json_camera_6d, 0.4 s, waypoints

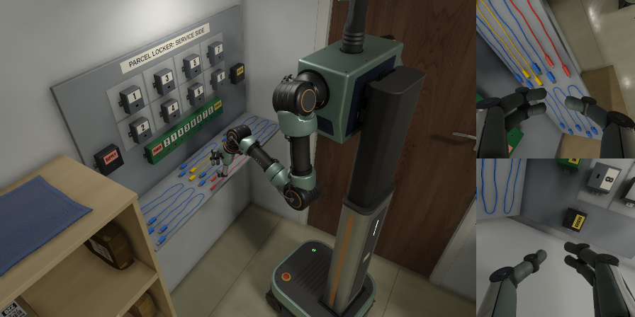R 237 -364 1655, -72 -21 66, -45 -59 -68, 26, tips 0 -22 145, 12 21 147, -12 21 147. L -92 43 1408, -41 55 73, 32 83 -46, 24, tips 0 21 130, 12 -20 130, -12 -20 130. Base. Camera 1849, -5 -78 -62
{"right": {"position": [0.237, -0.364, 1.655], "rotation": [-0.531, 0.782, -0.327, -0.446, -0.586, -0.677], "gripper": 0.026, "thumb": [0.000, -0.022, 0.145], "index": [0.012, 0.021, 0.147], "middle": [-0.012, 0.021, 0.147]}, "left": {"position": [-0.092, 0.043, 1.408], "rotation": [0.856, -0.042, 0.515, 0.316, 0.832, -0.456], "gripper": 0.024, "thumb": [0.000, 0.021, 0.130], "index": [0.012, -0.020, 0.130], "middle": [-0.012, -0.020, 0.130]}, "base": [0.000, 0.000, 0.000]}

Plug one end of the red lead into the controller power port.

{"right": {"position": [0.236, -0.364, 1.656], "rotation": [-0.530, 0.782, -0.326, -0.446, -0.585, -0.677], "gripper": 0.027, "thumb": [0.000, -0.023, 0.145], "index": [0.012, 0.021, 0.147], "middle": [-0.012, 0.021, 0.147]}, "left": {"position": [-0.093, 0.068, 1.461], "rotation": [0.725, -0.342, 0.598, 0.670, 0.555, -0.493], "gripper": 0.025, "thumb": [0.000, 0.021, 0.130], "index": [0.012, -0.020, 0.130], "middle": [-0.012, -0.020, 0.130]}, "base": [0.000, 0.000, 0.000]}
